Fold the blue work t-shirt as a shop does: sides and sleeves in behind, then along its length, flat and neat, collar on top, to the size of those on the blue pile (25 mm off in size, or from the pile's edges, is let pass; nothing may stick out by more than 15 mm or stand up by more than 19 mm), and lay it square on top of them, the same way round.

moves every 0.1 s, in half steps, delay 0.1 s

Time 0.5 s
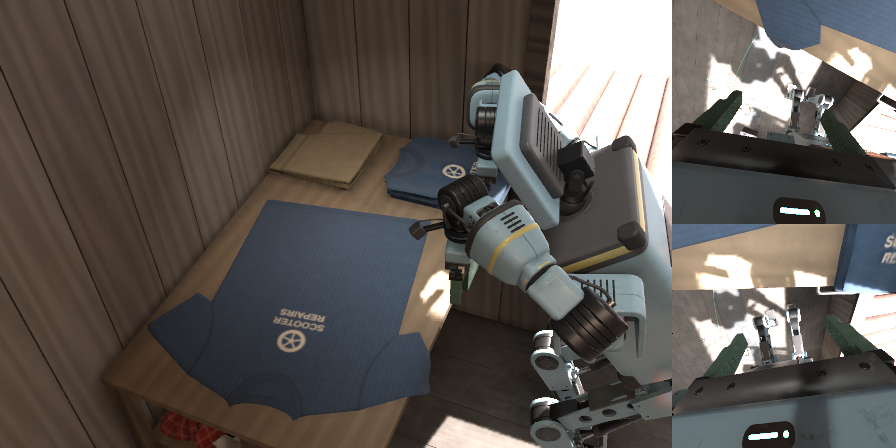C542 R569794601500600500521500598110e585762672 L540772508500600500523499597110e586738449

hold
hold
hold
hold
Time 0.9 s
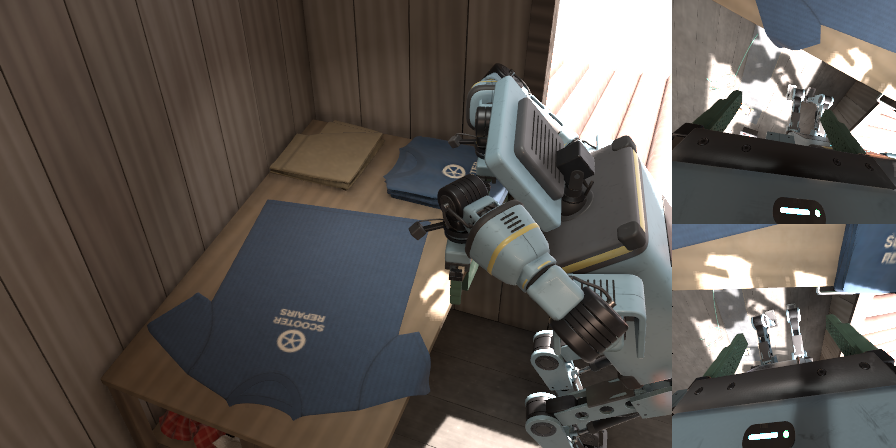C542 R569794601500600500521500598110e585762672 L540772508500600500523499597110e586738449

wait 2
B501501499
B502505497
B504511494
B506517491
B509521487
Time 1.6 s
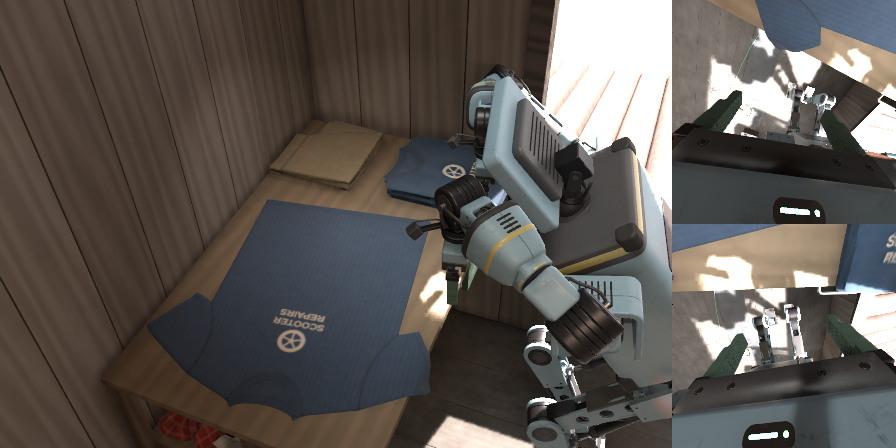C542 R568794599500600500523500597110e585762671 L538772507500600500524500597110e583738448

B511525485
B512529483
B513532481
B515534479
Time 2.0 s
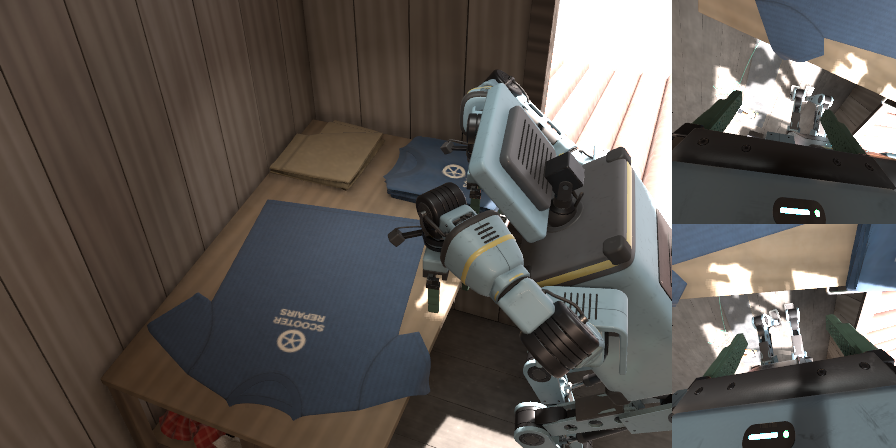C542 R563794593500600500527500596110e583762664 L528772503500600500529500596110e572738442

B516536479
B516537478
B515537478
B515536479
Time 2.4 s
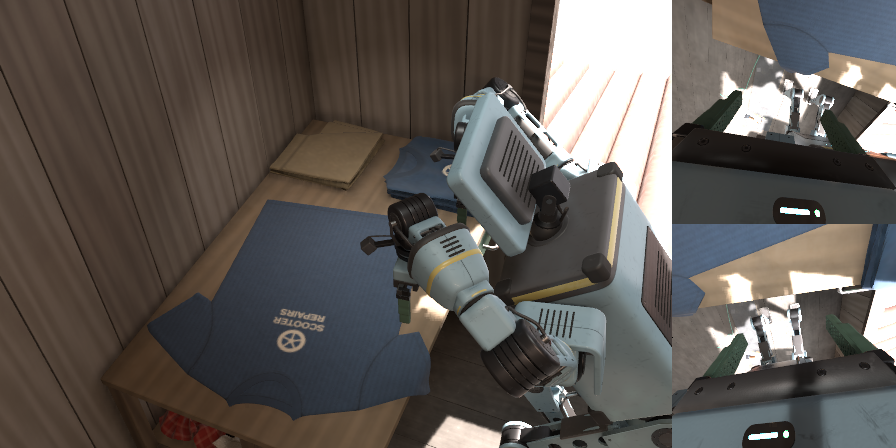C542 R555794585500600500533500594110e580762655 L515772497500600500535500594110e555738434

B515534480
B514532481
B512529483
B510525485
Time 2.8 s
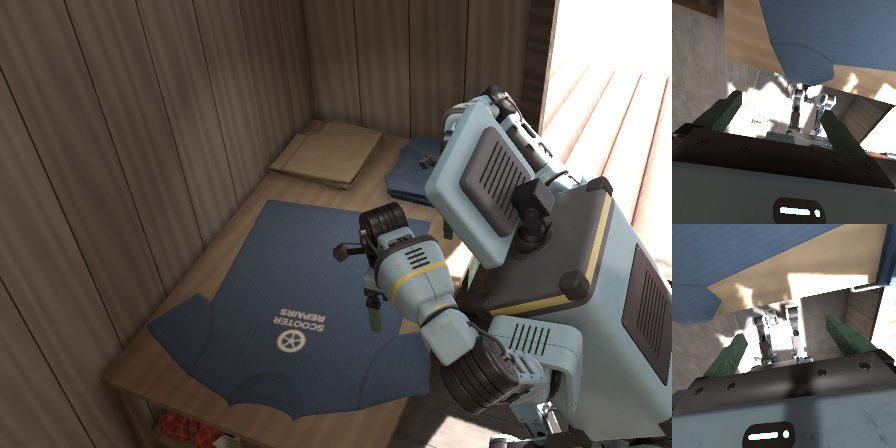C542 R547794578500600500539500592110e577762646 L502772492500600500540499592110e538738426

B508520487
B507516490
B505511494
B502505497
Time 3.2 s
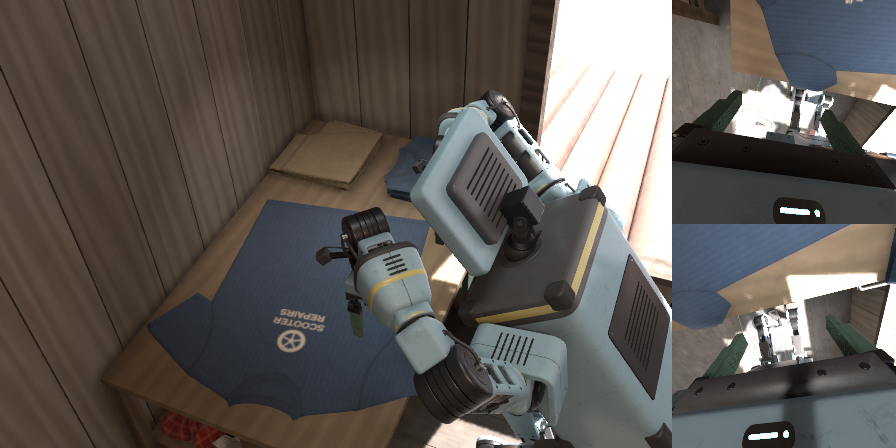C542 R543794574500600500542500591110e575762640 L495772490500600500543499590110e527738423

hold
hold
hold
hold
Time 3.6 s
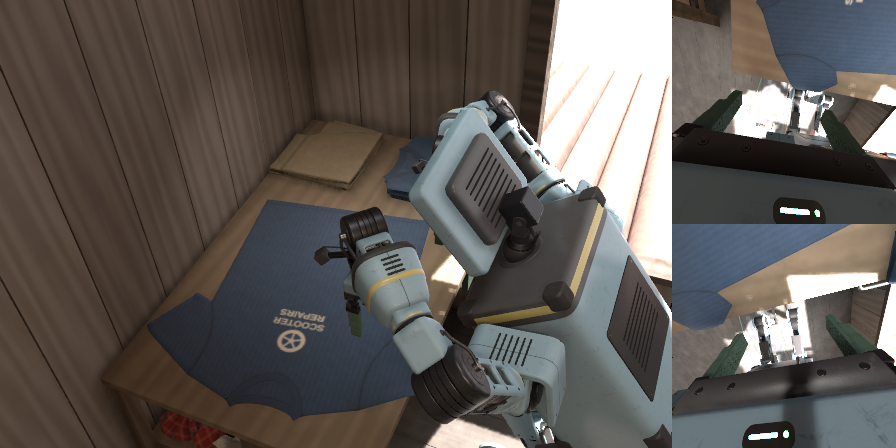C542 R543794574500600500542500591110e574762639 L495772490500600500544500590110e526738422

hold
hold
R502498504
R503494521
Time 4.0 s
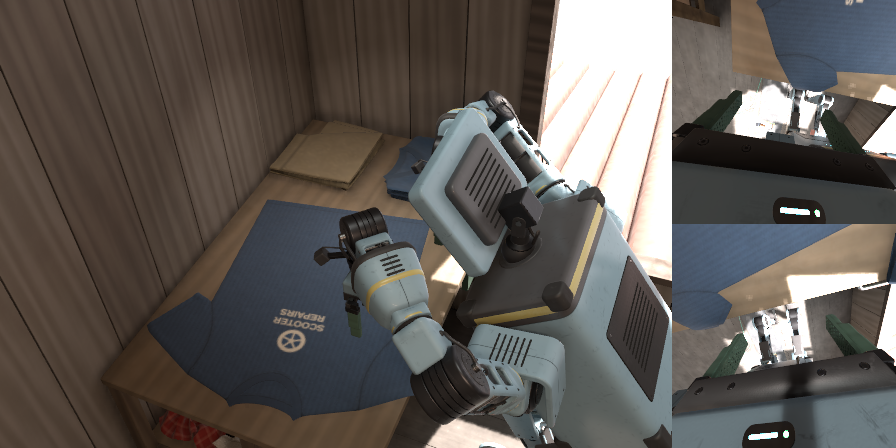C542 R543794574500600500542500591110e574762639 L494772490500600500544499590110e526738422

R508486540
R513480560
R515476568
R516474576e554512534
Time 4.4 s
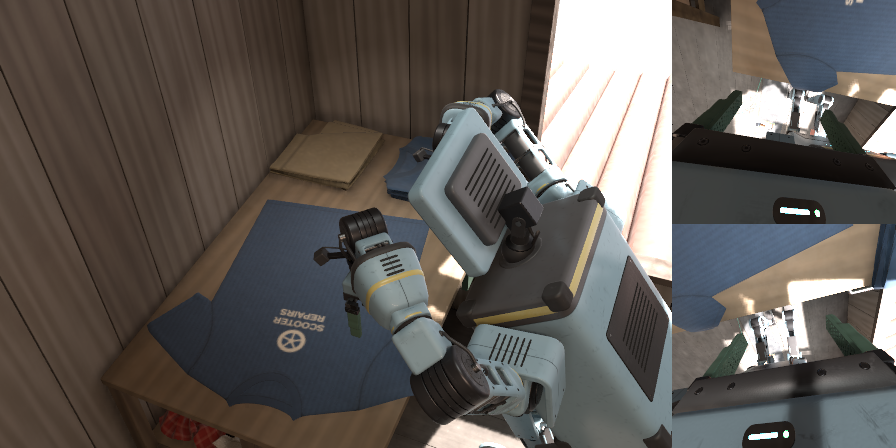C542 R545791583500600500542500591110e579764644 L494772490500600500544499590110e526738422

R517474583e557512533
R518472589e565506529
R519470593e581488522
R520468594502502499500e592472512
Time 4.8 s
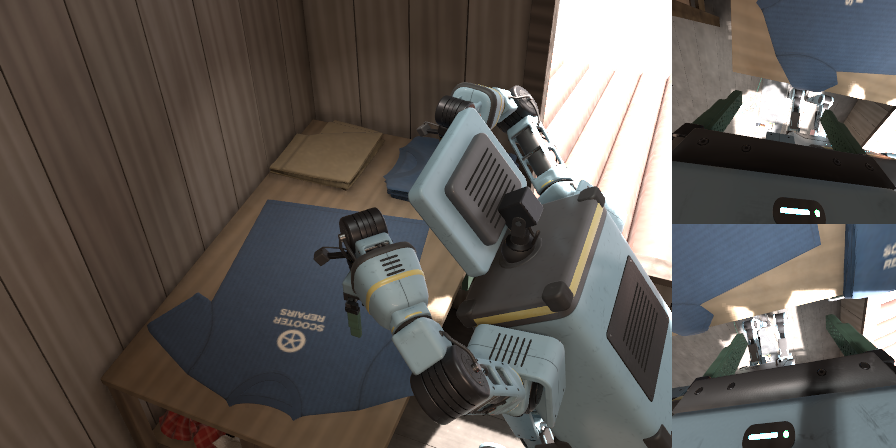C542 R549785601500600499542501591110e591767651 L494772490500600500544499590110e526738422

R518472585e584474505
R510484553501500502500e551484500
hold
R498500501
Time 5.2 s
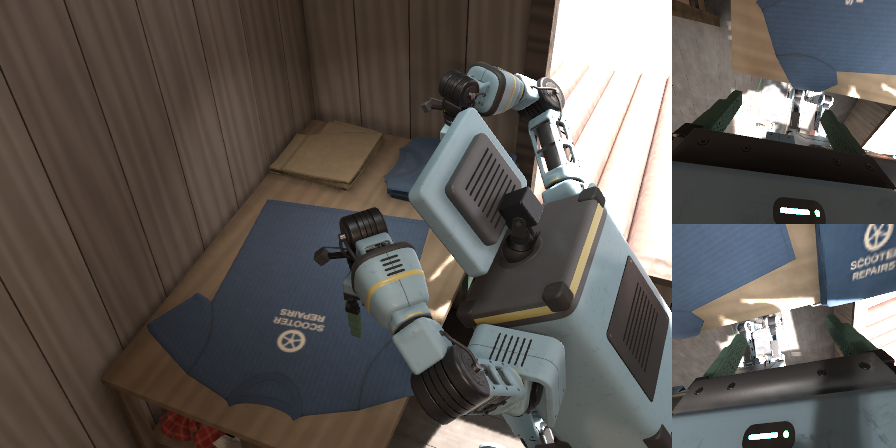C542 R552780615500600499542501591110e608762652 L494772490500600500544499590110e526739422

hold
R500500500
hold
E500503
E500519
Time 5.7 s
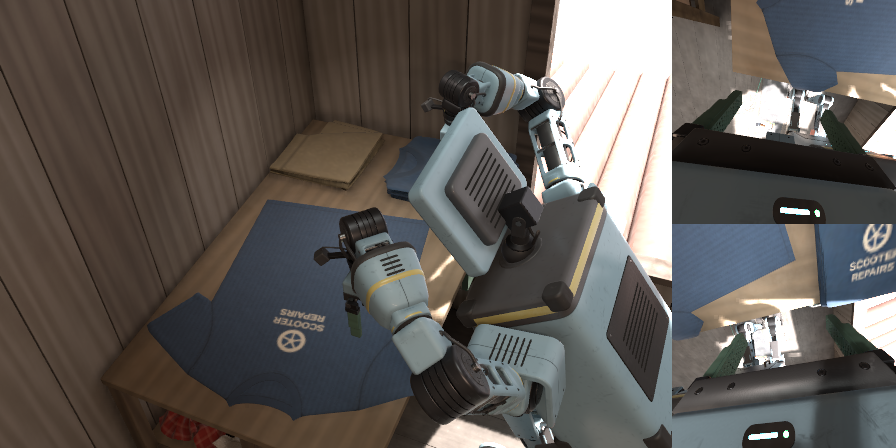C542 R552780615500600500542501591110e608762652 L494772490500600500544499590110e526738422

E500547
E500574
E500585
E500573
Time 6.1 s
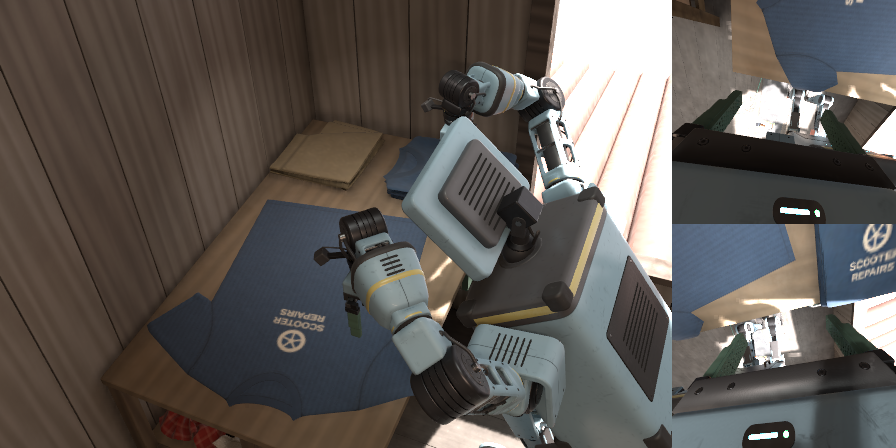C542 R552780615500600500542501591110e608762652 L494772490500600500544499590110e526738422

hold
hold
hold
hold
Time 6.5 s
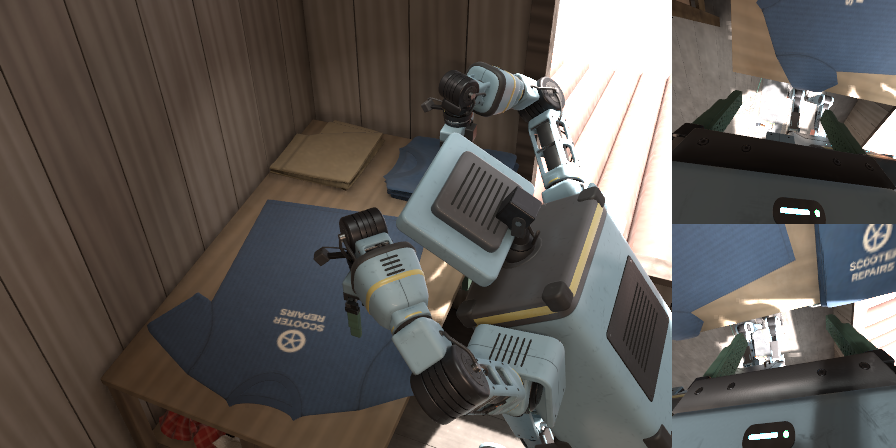C542 R552780615500600500542501591110e608762652 L494772490500600500544499590110e526738422

hold
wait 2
R493510503500508500460 L496512500500508500460
R486520507500516500460e487516506 L491524500500514500460
R479530512500520500460e486522509 L487532500500520500460
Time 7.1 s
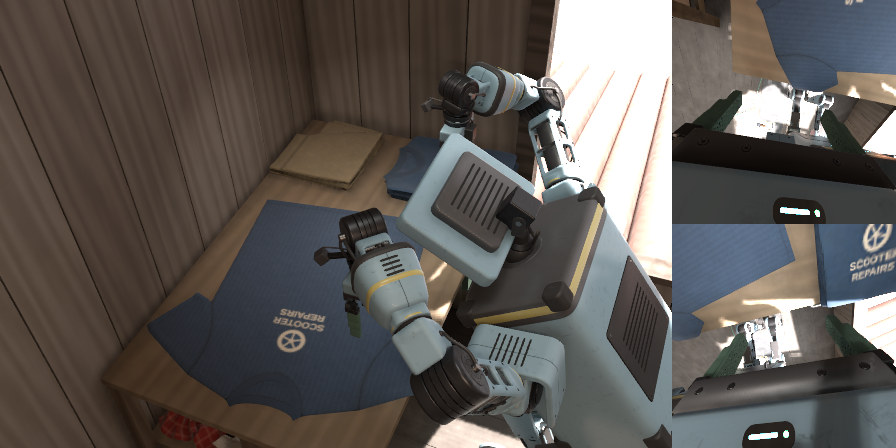C542 R551781615500600500544501590103e608762652 L494773490500600500546500589109e525739422

R477532513500522500460 L485536501500522500460
R476534514500524500472 L485540501500524500466
R474538515500528500500 L484544499500528500500
R470540516500530500500 L482546500500530500500
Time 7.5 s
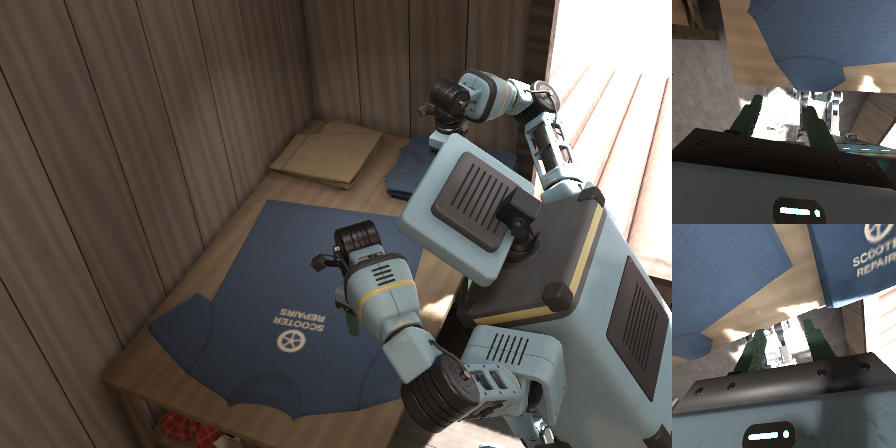C542 R547788618500600500558500581046e605766654 L491780490500600500559500581051e522743420

R470542516500530500500 L480548500500530500500
R468544517501532502500 L479552499500532500500
R467548520501534502500 L479554499500534500500
R465548519500534500500e490510502 L478556499500534500500
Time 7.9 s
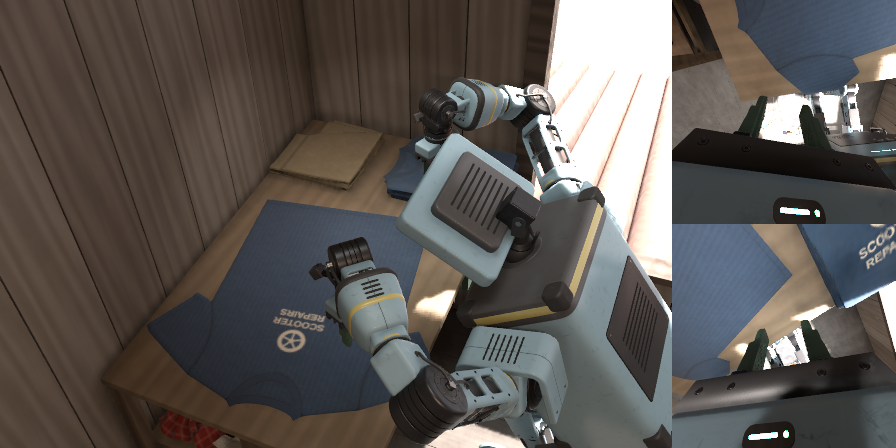C542 R540797622500600500576500566046e603769655 L487791490501600500576499565046e517748419

R465550519500534500500e485510501 L478556499500534500500
R465550519500536500500e485510501 L478556499500536500500
R466550521500536500500 L478556499500536500500
R466548521501536502500 L478556499500534500500
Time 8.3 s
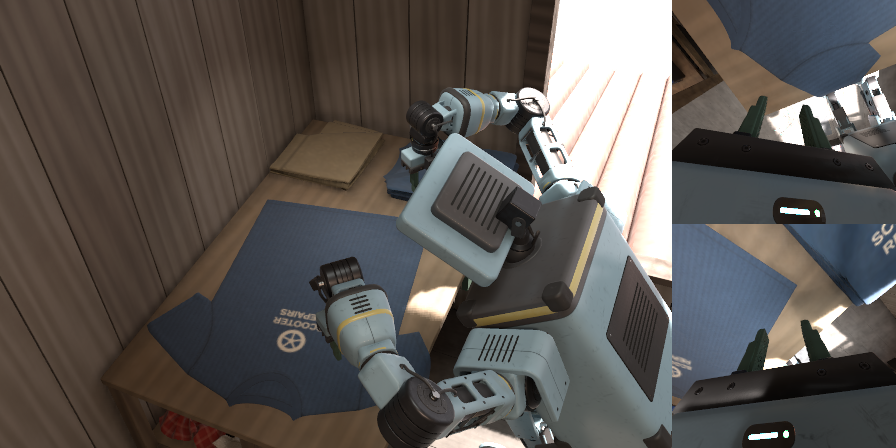C542 R532808626500600500590500544046e600772655 L482803489501600500590499543046e512753418

R465550519501536502500 L478556499500534500500
R466548518501534502500 L478556501501534502500
R466546518500534500500 L480556500501534502500
R468544517500532500500 L479552499500534500500
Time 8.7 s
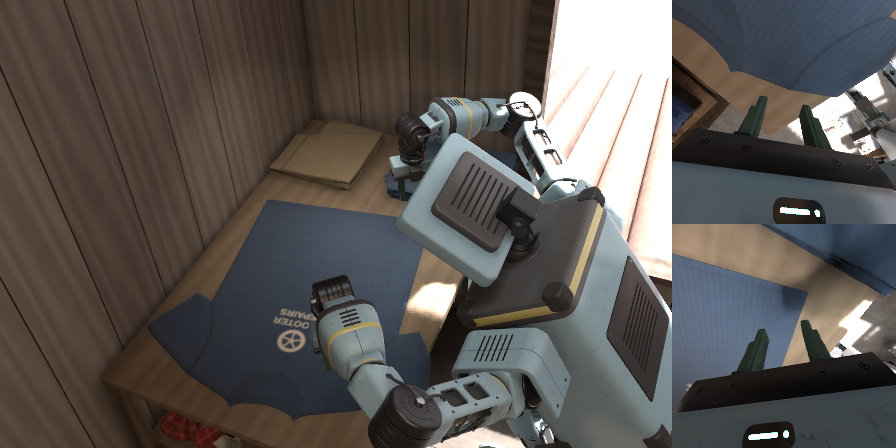C542 R525818630500600500598500518046e596775655 L478815490500600500598499518046e507759418

R468544517501530502500 L479550499500532500500
R472542515501530502500 L480546500500530500500
R474538515500528500500e482504495 L484544499498528501500
R475536516500526500500 L485540501500524500500
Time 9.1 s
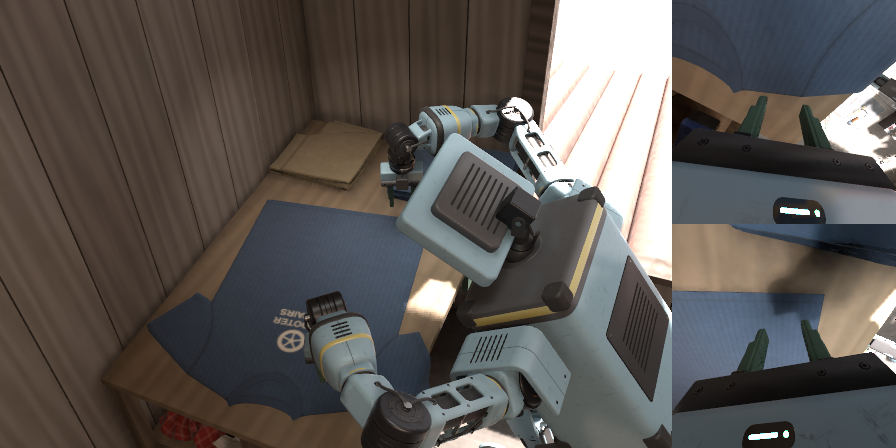C542 R518827633500600500600500495046e591779655 L473826489501600500600499494046e504763418

R476532514501524502500 L485538501500522500500
R480530509500520500500 L487534500501520502500
R484524508500516500500 L490528498501518502500
R489514505501510502500 L494516501500510500500
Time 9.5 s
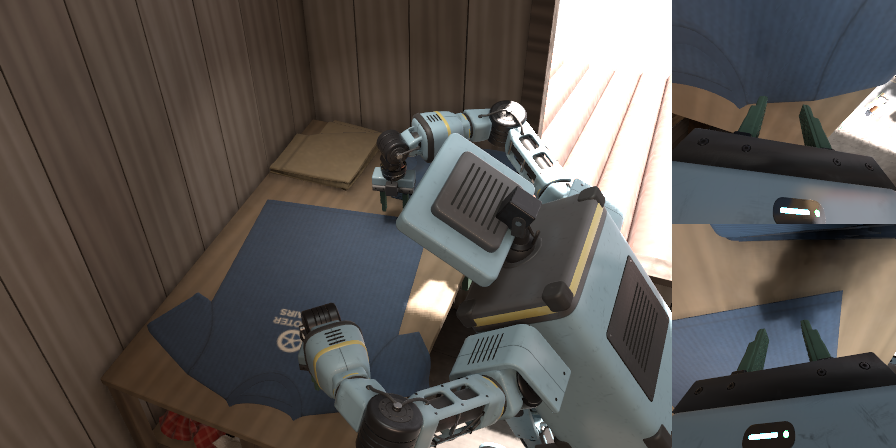C542 R513835636501600500597499477046e587780654 L470834489500600500597500477046e501766420

hold
R501500502500500500500
L502498499
hold
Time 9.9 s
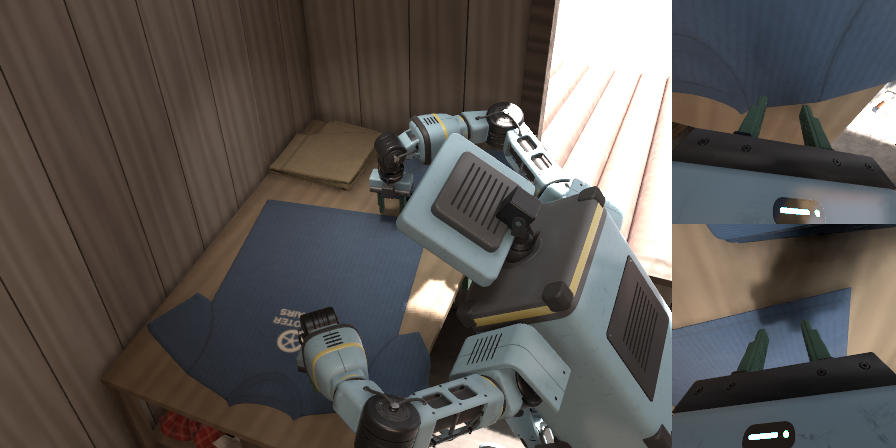C542 R512836637500600500596500472046e586781654 L470837489500600500596500473046e500767420

R500504500 L497504499
R499508503 L496508500
R500512504 L496510500
R498512505 L496510500
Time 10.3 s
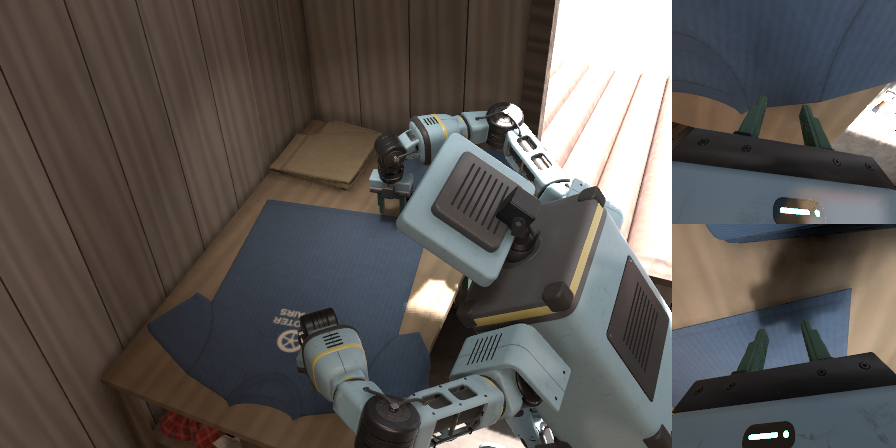C542 R512837637500600500596500472046e586781654 L469837489500600500596500473046e500767420

R498510505 L496510500
R498510505 L495512498
R498510505 L496512497
R500512504 L497510499
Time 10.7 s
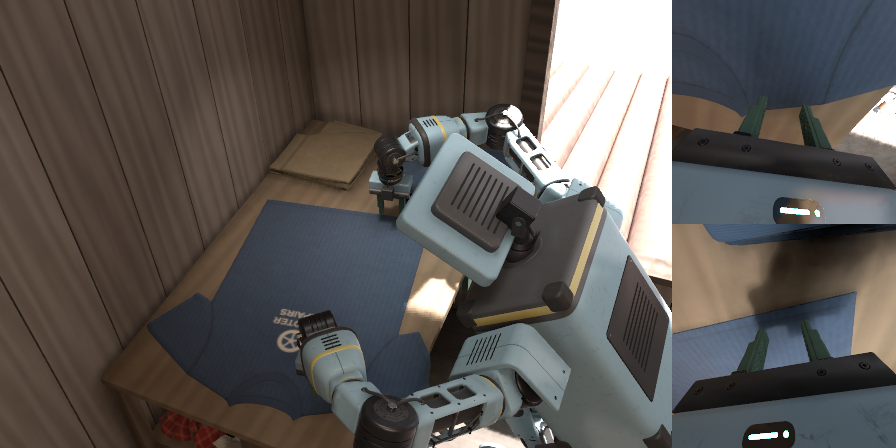C542 R511840638500600500596500472046e586782654 L468839489500600500596500473046e500768420

R501512502 L498510501
R500512500 L498512501
R500510500 L500512500
R500510500 L500512500
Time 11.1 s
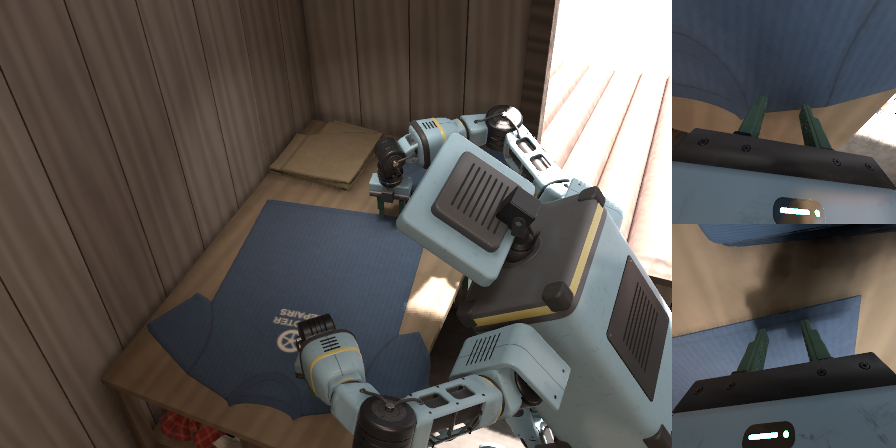C542 R511842639500600500596500472046e586784654 L468842489500600500596500473046e499769421

R500512500 L500512500
R499512498 L500512500
R499512498 L500510500
R500512500 L500510500
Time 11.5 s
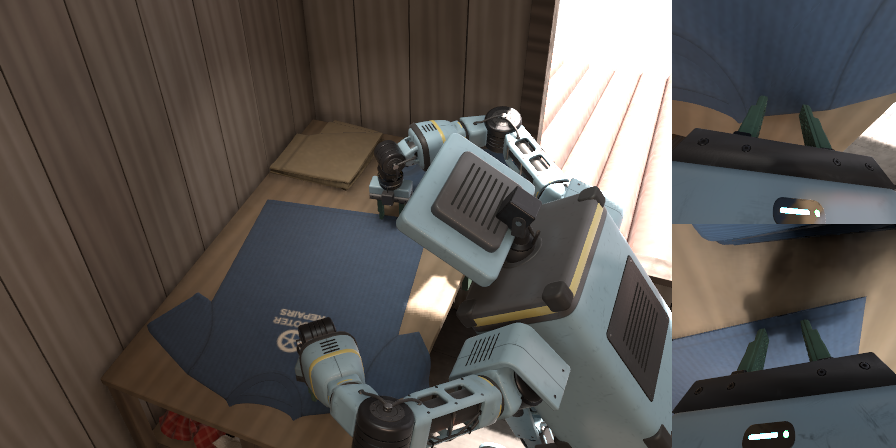C542 R511845639500600500596500472046e586785655 L468845489500600500596500473046e499769421

R500512500 L500512500
R500512500 L500512500e496512497
R500512500 L500512500
R500500500 L500498500e502496499
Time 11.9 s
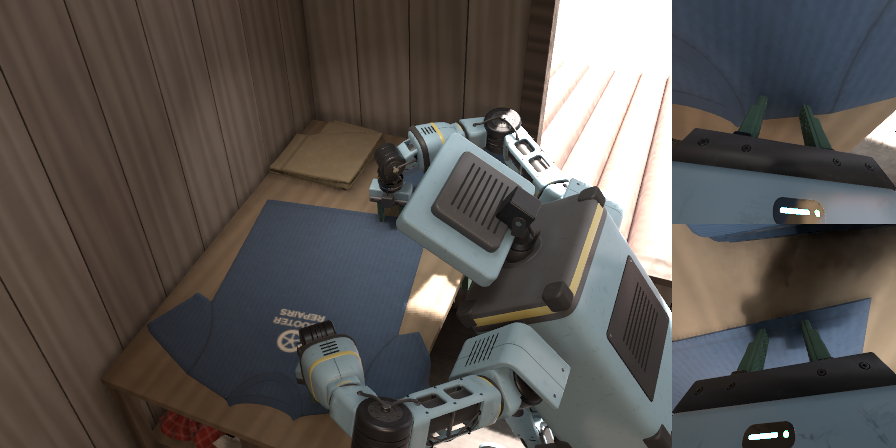C542 R511847639500600500596500472046e586786655 L468847489500600500596500473046e498771421

hold
hold
hold
hold
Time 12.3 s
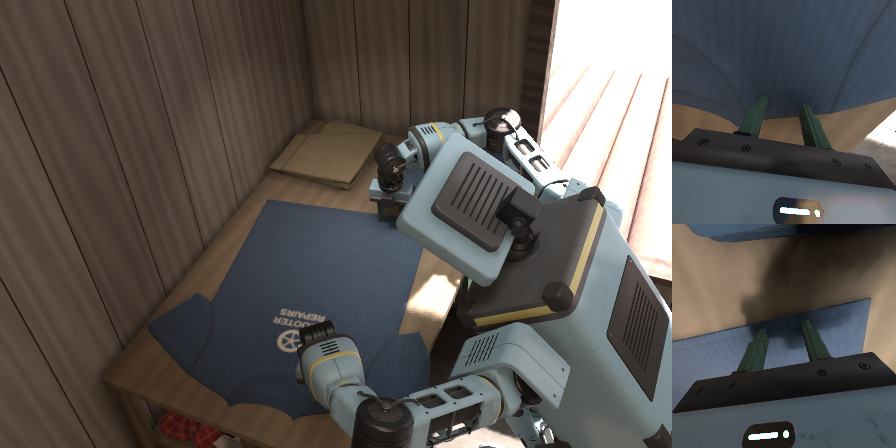C542 R511846639500600500596500472046e586785655 L468847489500600500596500473046e498770421

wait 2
R500504500 L500504500
L500506500
R500504500 L500506500
R500506500 L500506500
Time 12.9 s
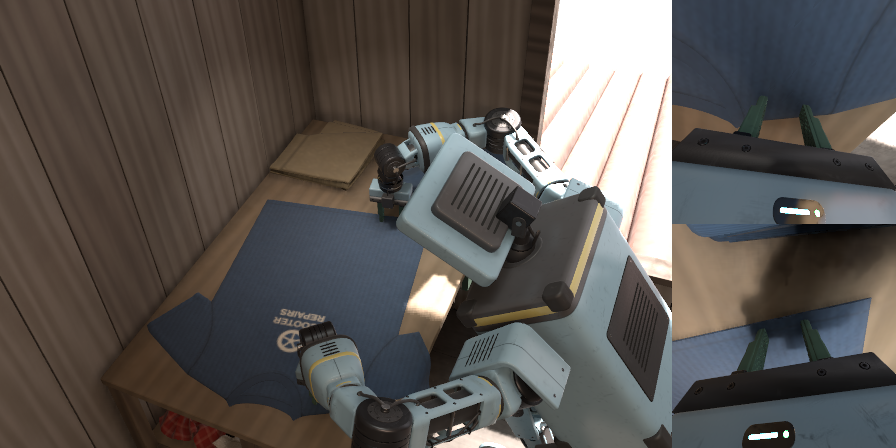C542 R511847639500600500596500472046e586786655 L468847489500600500596500473046e498770421

L500506500
L500506500
L500508500
L500508500
R500508500
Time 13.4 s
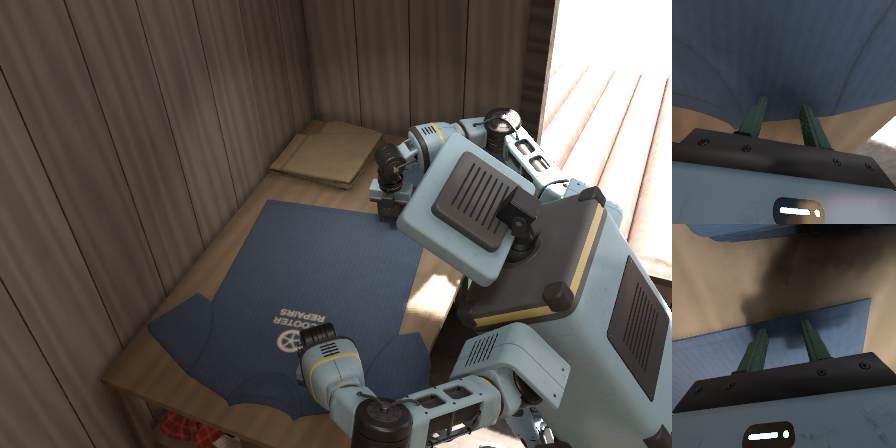C542 R511847639500600500596500472046e586786655 L468848489500600500596500473046e498771421

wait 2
R500506500500498500492 L500508500500502500492
hold
L500506500500500500492
R499508503500500500492 L500506500500500500492
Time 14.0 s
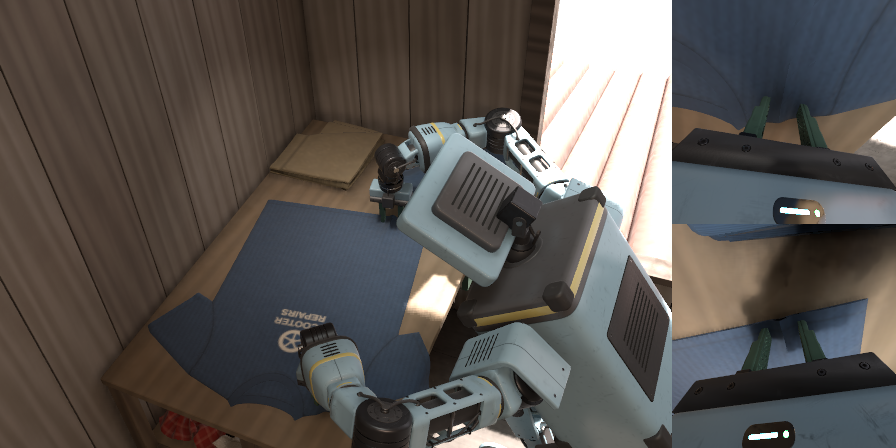C542 R511847639500600500596500473038e586786655 L468848489500600500596500472038e498771421

hold
R500506500500502500492 L500506500500500500492
hold
R500508500500500500492 L497506499500500500492
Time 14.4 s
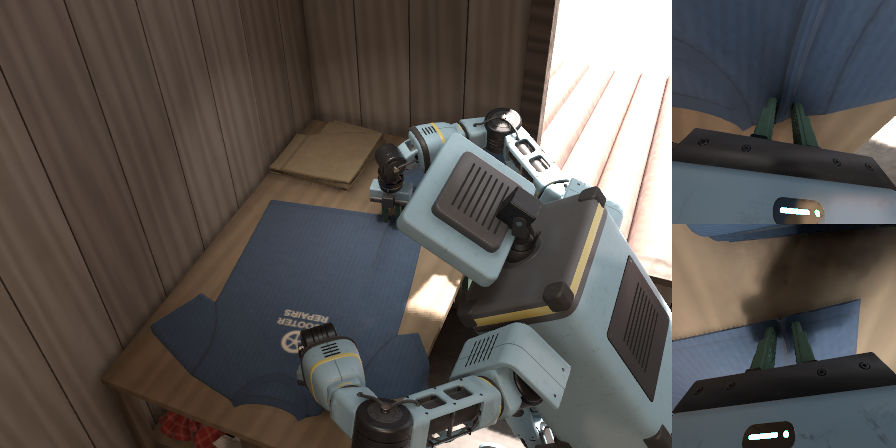C542 R511847639500600500596500472023e586786655 L468848489499600500596501472023e498771421

hold
R499506503499500498493 L499506498499500498493
hold
R500508500500500500497 L500508500500498500497
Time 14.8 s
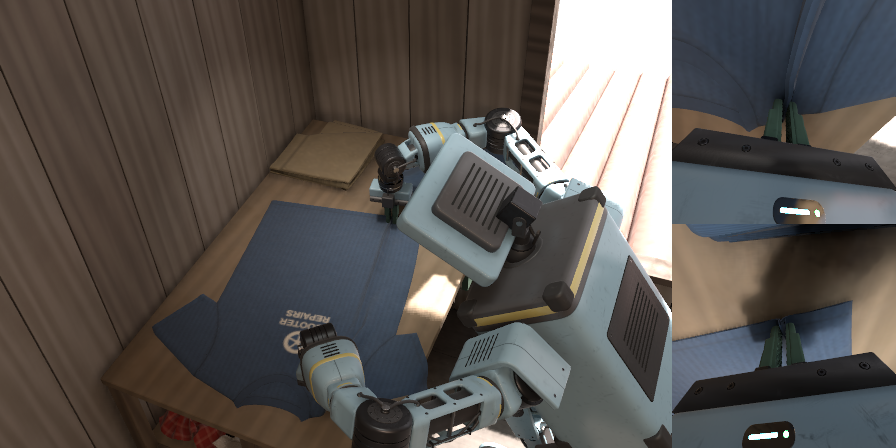C542 R511847639500600500596500473007e586786655 L468848489500600501596500472008e498771421

hold
L499506498500500500497
hold
R500506500499500498497
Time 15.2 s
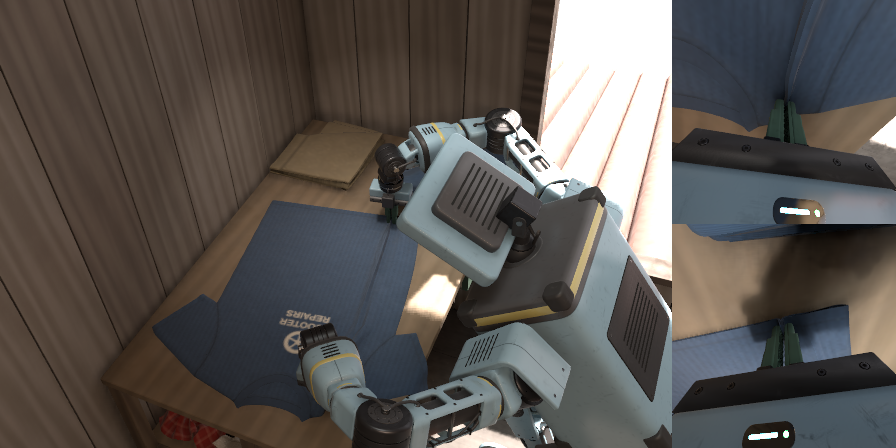C542 R511847639500600500596500473004e586786655 L468848489499600501596501472004e498771421

hold
R501508502
hold
hold
hold
L500508500
hold
hold
L499506498
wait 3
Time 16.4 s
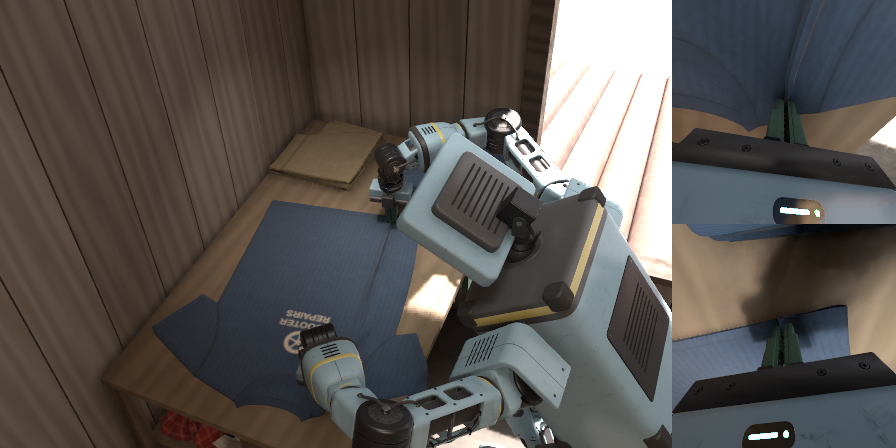C542 R511847639500600499596500473004e586786655 L468848489499600501596501472004e498771421

R503494501502500499500 L499492498497500499500
R504478500503502501500 L501478497
R504466498 L502466499498500501500
R505460497502502504500 L504460498499500503500
R507458497 L502458499500502504500
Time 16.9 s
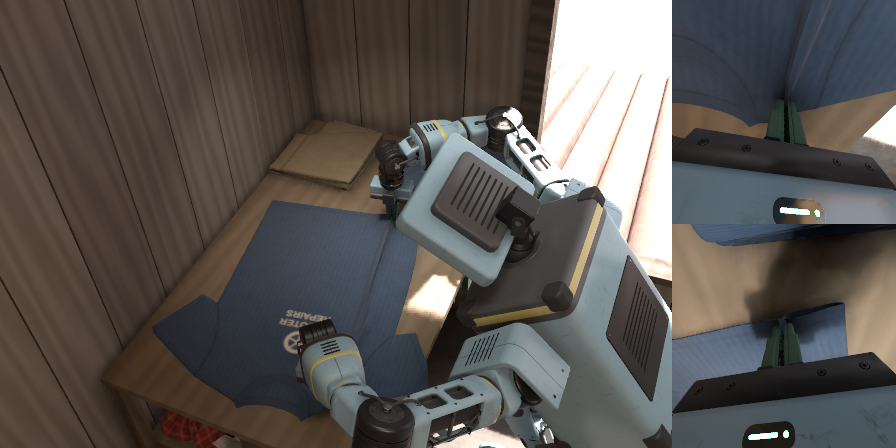C542 R512843639499600501596501472004e587784655 L468844489500600500596500472004e499769420

R508456498502502504500 L502456499
R508454498502502504500 L502454499502500504500
R510454498501500506500 L503454496503500505500
R511454495501500506500 L503454496501502506500
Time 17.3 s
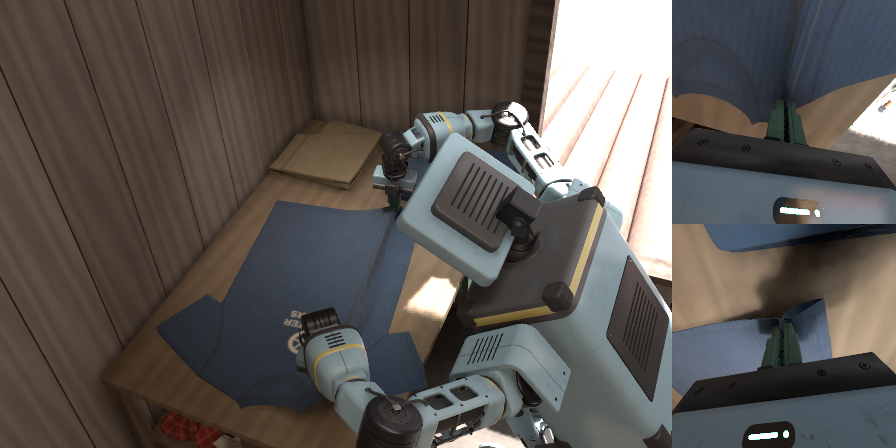C542 R514833638497600502596504471004e590781655 L468835489497600500596503471004e502766419

R511454495503502507500 L504454498501502506500
R511454495503502507500e522478501 L505454497502502508500
R513452494502502510500e525480501 L505454497502502510500
R514452493503502512500e528484502 L506454495503502512500
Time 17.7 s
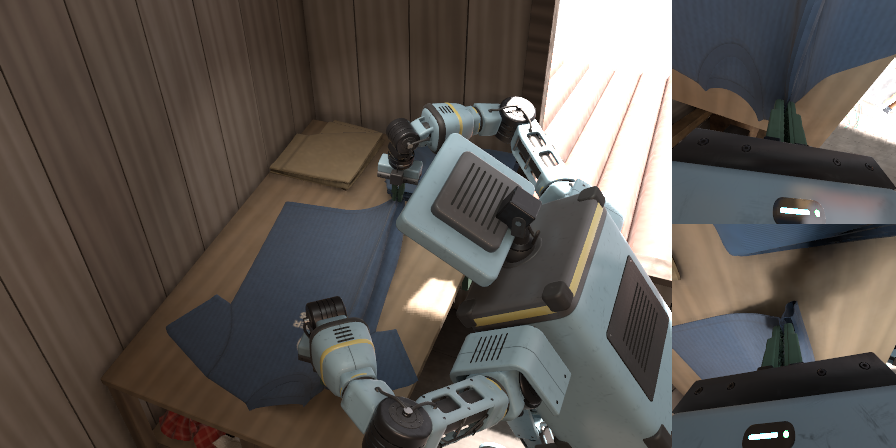C542 R516824637491600504595509470004e594777656 L469825488491600502595509470004e505764416

R517454494504502514500e527494505 L506454495504502514500
R518454491504502514500e526504508 L507454497504502514500
R520454491505502515500e530504508 L507454497505502515500
R520454491506502517500e530506508 L506454495506502517500
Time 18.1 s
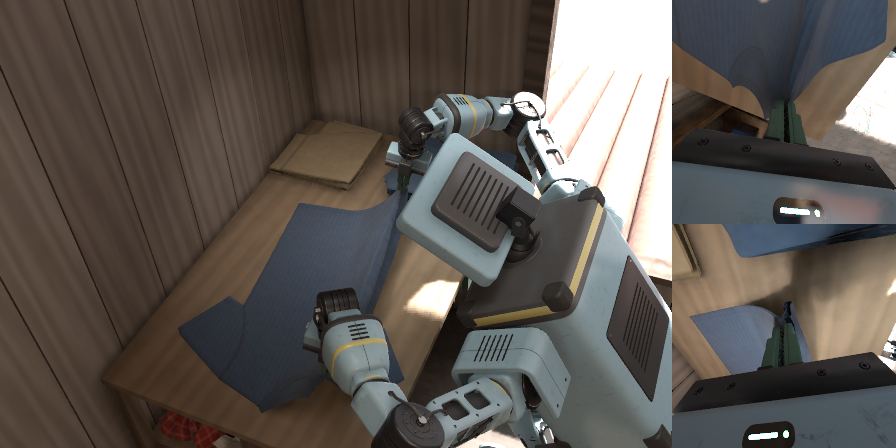C542 R520813636482598507593519469004e600776657 L471815487482598505593519469004e509763413

R520452491507504519500e533508509 L508454494507502519500
R522452490507504519500e529504506 L511454495507502519500
R523452492505502520500e529506506 L511454495508502521500
R524450491506502522500e529508506 L508452494506504522500
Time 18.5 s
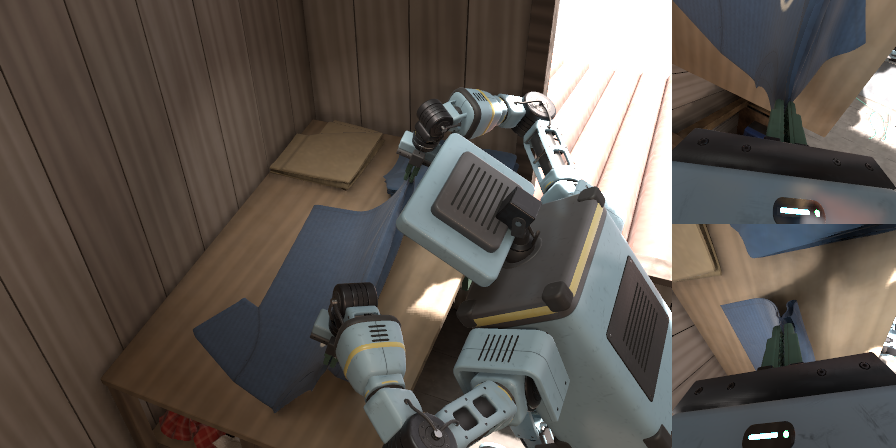C542 R524803633469594512589533469004e606777658 L472805486469595510590532469004e513764408

R524452489508502521500e529504504 L511452495506504522500
R524452489508502521500e523504502 L511452495508502521500
R524450489508502521500e519506502 L510452493508502523500
R524450489508504521500 L510450493508502521500
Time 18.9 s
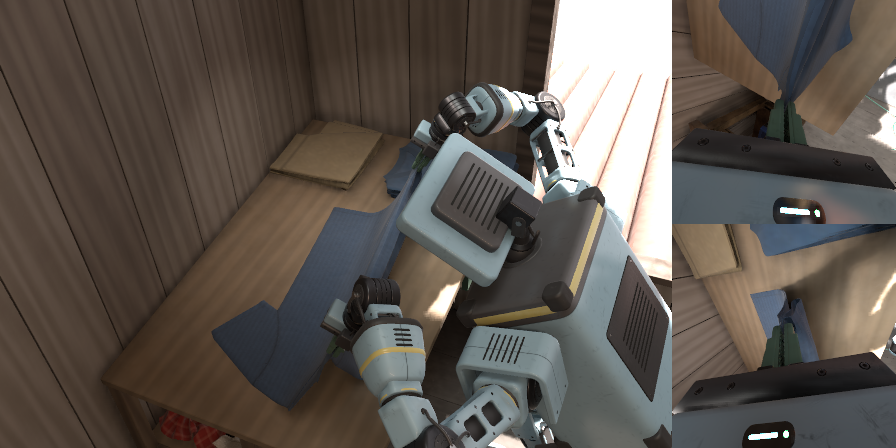C542 R529793631455588517582548470004e612778659 L475794485455588516582548469004e518765404

R522450490508504521500 L511450495508502521500
R522448490508502521500 L511450495508502521500
R522450490507502519500e509500500 L511450495508502521500
R522448490509502518500 L511450495508502521500
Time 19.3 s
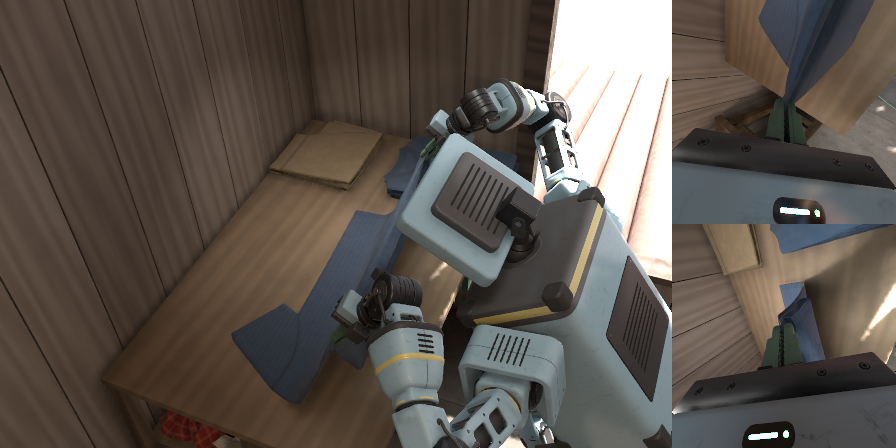C542 R534782629443579523573562471004e616777659 L477784484443579522574561471004e521767401

R522450490509502520500 L511450495507502519500
R522448490508502521500 L513450494509502520500
R522450490508502521500e503500501 L513450494509502520500
R522450490508502521500 L510452493508502521500
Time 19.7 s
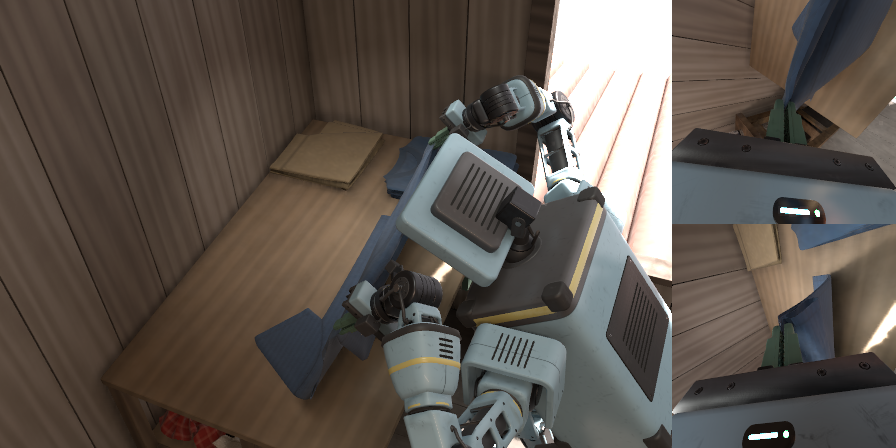C542 R539771627433568529563573474004e618776659 L479773483432568527563573474004e524768398

R521452492509502520500 L510452493508502521500
R521452492509502520500 L513452494508502521500
R522452490509502518500 L513452494508502521500
R522452490507502519500e495494498 L511452495509502518500
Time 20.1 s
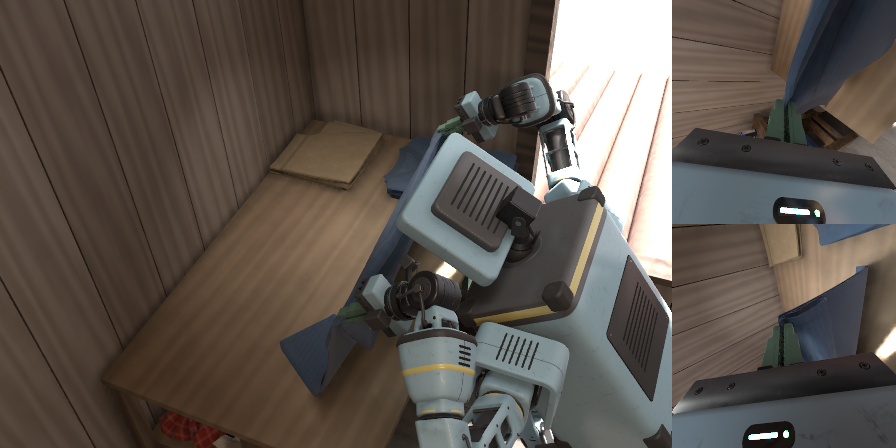C542 R544761625424556534551583478003e619775658 L482762481423556532551583478004e526769396

R520454491507502519500 L511454495509502518500
R518454491509502518500 L513454494509502518500
R518452491509502520500 L513454494509502518500e501506497
R518454491509500518500 L513454494509500518500e499504498
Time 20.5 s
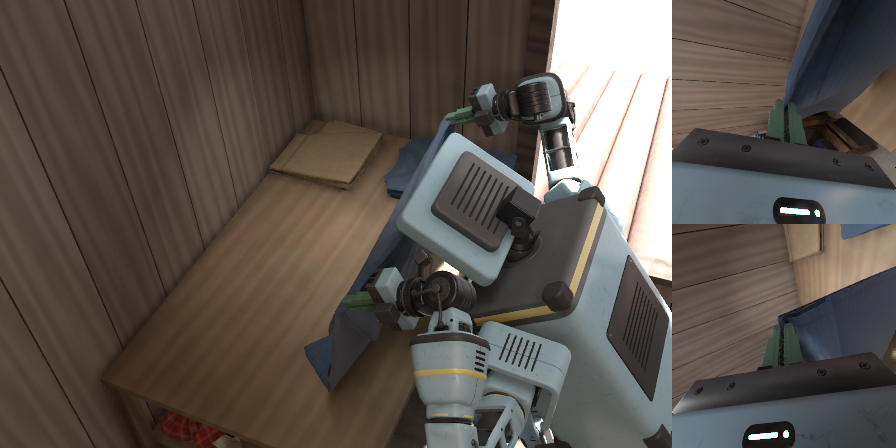C542 R548751623418543537539590482003e619773658 L484752480417543536540590483004e528770395

R518454491509500518500 L511456495507500519500
R516456492508502516500e492490497 L513458494507500519500
R516458492508502516500e483492497 L512458492508502516500
R514458493508500516500 L511458495508502516500
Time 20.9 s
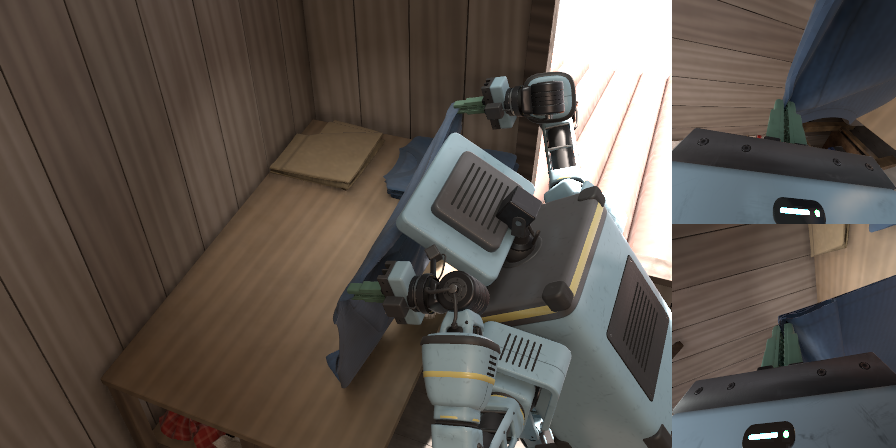C542 R552741621413530540527596488003e619771657 L487743479413530539527595488004e528771395

R514458493508500516500 L511458495508500516500
R516460492507502514500 L511460495507500514500
R516462492507502514500 L511462495507500514500
R513464494507500514500 L509464496507500514500
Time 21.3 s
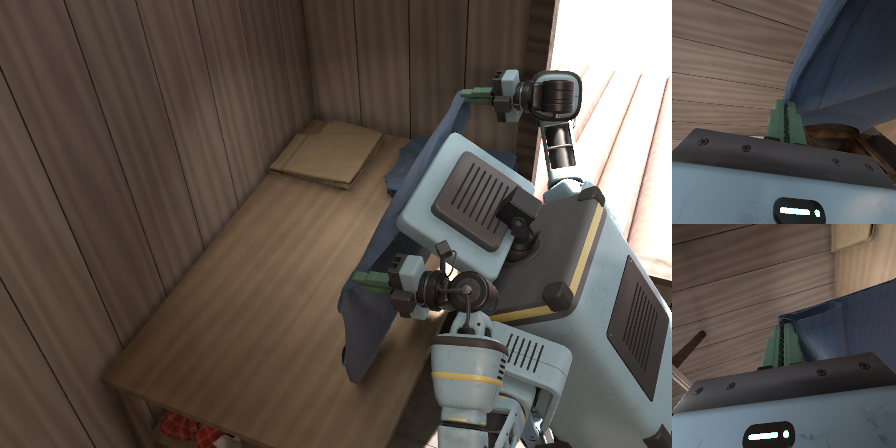C542 R555733619411518542516598493003e618769656 L489734478410518541517598493004e529770394

R514464496507500514500 L511466495506500513500
R514466496506502513500 L511466495506500513500
R511468495505502511500 L509468496506502513500
R510470493505500511500 L507470497505502511500
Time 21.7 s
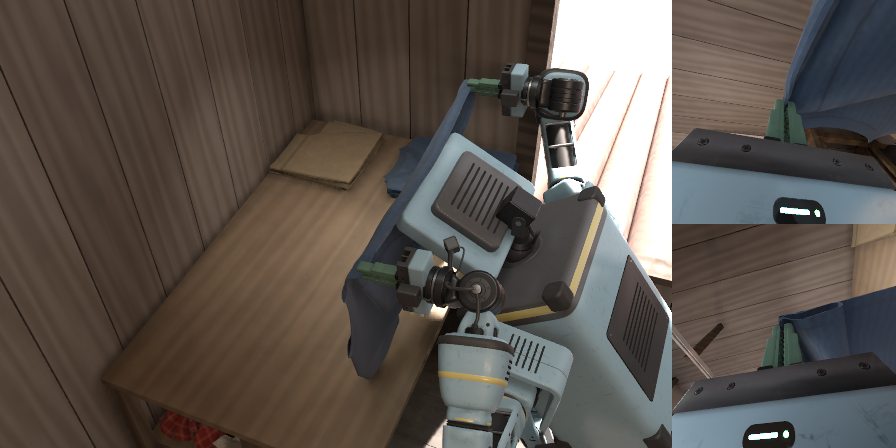C542 R558725618410507543507600497003e618767655 L492726477409508541507600497004e530770394

R511472495505500511500 L506472495505500511500
R509474496505500511500 L509474496504500509500
R507478497504500509500 L507478497504500509500
R505486497e490498498 L504486498
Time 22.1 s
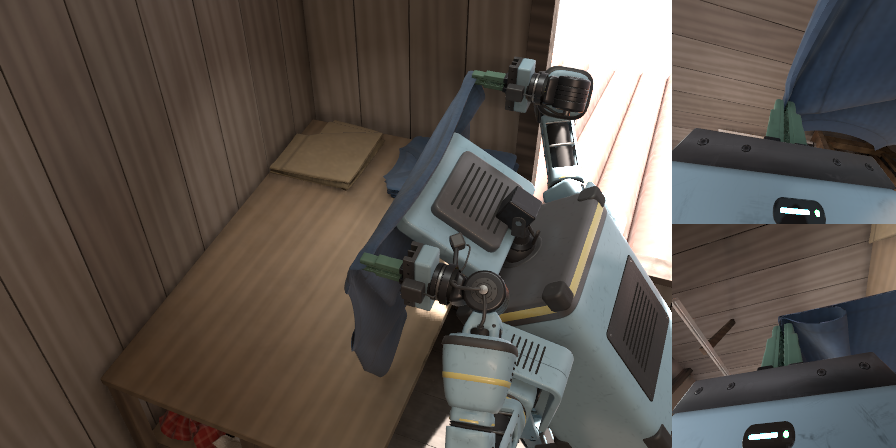C542 R560719617410499543499600501003e617765654 L493721476409500542500600501004e531769394

hold
hold
hold
hold
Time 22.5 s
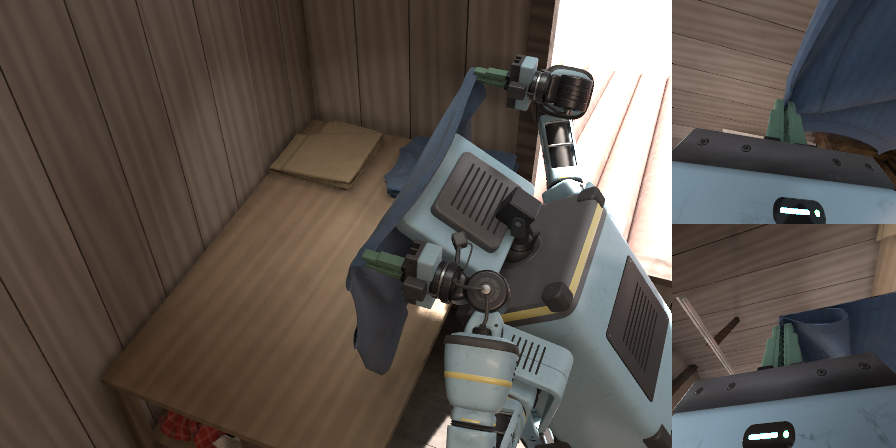C542 R561717617410497543497600502003e616765654 L494719476409497542498600502004e531769394

hold
hold
hold
hold
